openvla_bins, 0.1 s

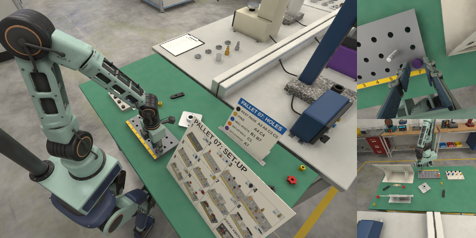R -99 134 853, 2 64 77, 61 60 -51, 33. Base. Camera 1655, -2 -64 -77

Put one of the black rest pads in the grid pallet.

126 114 125 128 128 128 60 128 128 128
